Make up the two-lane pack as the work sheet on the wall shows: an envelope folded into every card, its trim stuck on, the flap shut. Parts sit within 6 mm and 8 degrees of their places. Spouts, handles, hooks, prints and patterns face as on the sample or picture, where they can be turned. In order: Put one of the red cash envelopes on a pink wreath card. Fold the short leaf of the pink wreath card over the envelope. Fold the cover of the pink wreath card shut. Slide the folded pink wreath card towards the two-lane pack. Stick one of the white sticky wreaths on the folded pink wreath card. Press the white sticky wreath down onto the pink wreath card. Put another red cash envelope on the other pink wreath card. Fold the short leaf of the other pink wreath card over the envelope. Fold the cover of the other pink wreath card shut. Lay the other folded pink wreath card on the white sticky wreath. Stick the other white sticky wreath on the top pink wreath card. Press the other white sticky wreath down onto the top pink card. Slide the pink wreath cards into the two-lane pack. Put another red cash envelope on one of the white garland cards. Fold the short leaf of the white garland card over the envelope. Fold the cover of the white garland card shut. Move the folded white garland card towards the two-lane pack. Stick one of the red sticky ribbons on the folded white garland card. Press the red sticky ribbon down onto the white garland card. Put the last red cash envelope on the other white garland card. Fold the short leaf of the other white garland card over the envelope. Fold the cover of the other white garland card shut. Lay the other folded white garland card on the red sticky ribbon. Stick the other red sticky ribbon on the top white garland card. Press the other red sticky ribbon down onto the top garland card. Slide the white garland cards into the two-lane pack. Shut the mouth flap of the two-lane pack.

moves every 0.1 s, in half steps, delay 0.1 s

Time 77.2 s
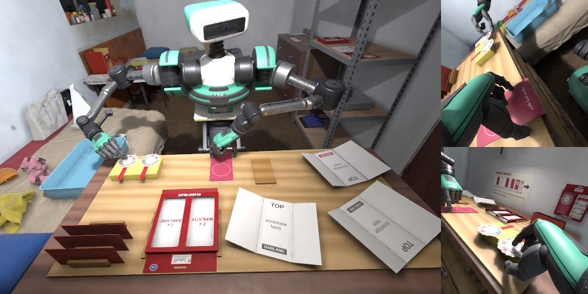C537 R395629404563576483541450423019t515523624i515571626m506543574r490541566l479539560e368581506 L496634407500600499600500497054t515500624i514406625m506456574r490459565l478460559e600585433

L522504521i501506501
L519504517
L514506514
L509506509t500500499i502506500
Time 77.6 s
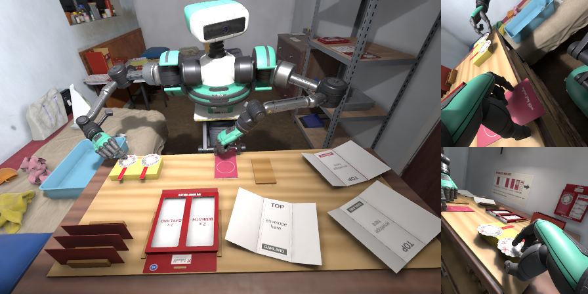C537 R395628404563576483541450423019t515523624i515571626m506543574r490541566l479539560e368581506 L499634410499600499600501497053t516500624i514407625m506457574r490459566l479461560e603585436

Lt500499499
Lt501500500
hold
Lt501499501i501505501
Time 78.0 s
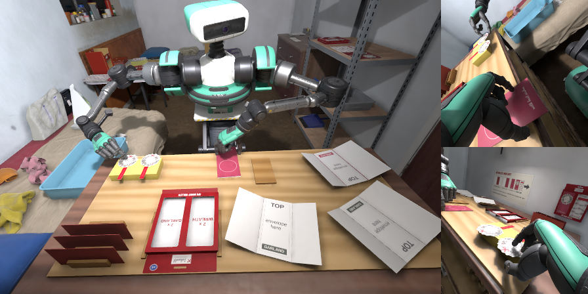C537 R395629404563576483541450423019t515523624i515571626m506543574r490541566l479539560e368581506 L499634410499600499600501497052t515499624i515408625m506457574r490459566l479461560e603585436

L502504502
R500498500 Lt501501500i501502501
R501492504 L502504502t502508500i501496502
R506482509500498502500e506510515 L502502502t502514499i501492501
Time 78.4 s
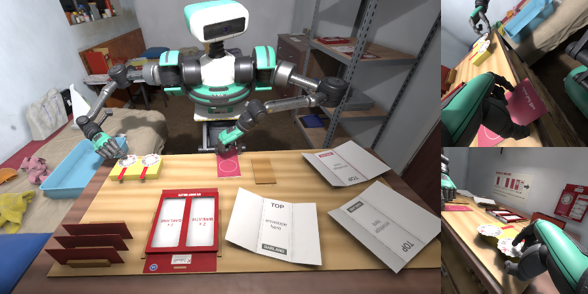C537 R395628404562576483541450424019t515523624i515571626m506543574r490541566l479539560e368581506 L499634410499600499600501497054t515501625i515408626m506457574r490459566l479461560e603585436

R523468515499492504500e509516519 L502498502t500513498i501487498e500492498
R543458515495484509500e507520517 L500496498t499506499i501487496
R578452516492472515500e501508504 L499492492i501490496
R606456517489462522500 L500492486500498500500i499497499
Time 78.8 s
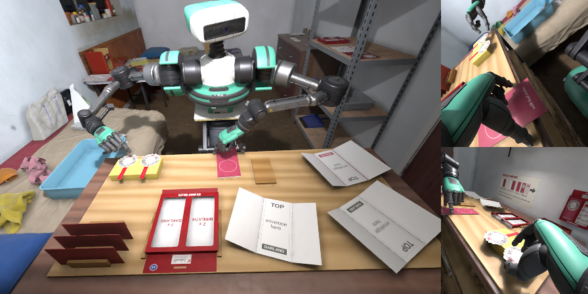C537 R401622407560579486548450428019t515523624i515571626m506543574r490541566l479539560e369583509 L500633410500600499600500497072t516513623i516395624m506457574r490459566l479461560e603584436

R628466516488460524500 L499494480i499499500
R634478515487462522500 L498496474500496502500i499500500
R638490516487466518500 L498496472
R638494516486468514500 L498496472498496500500
